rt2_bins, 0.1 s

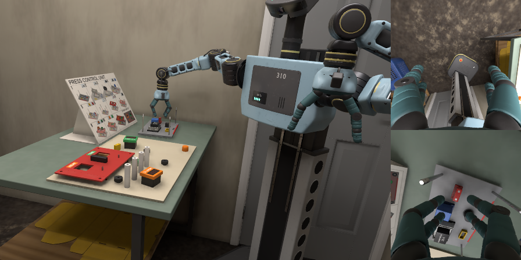R 130 -707 873, 3 0 -100, -93 36 -2, 39, tips 19 -27 131, 19 28 131, -19 27 131, -19 -29 131. L 301 299 1092, 0 0 -100, 48 -88 0, 112, tips 19 66 131, 19 -66 131, -19 -66 131, -19 66 131. Base. Camera 896 600 1237, -59 -76 -28, -80 59 9

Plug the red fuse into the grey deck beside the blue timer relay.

0 127 128 128 128 127 142 167 128 128 128 128 128 128 128 128 128 128 128 128 128 128 128 128 128 128 0 128 128 128 128 128 128 128 128 128 128 128 128 128 128 128
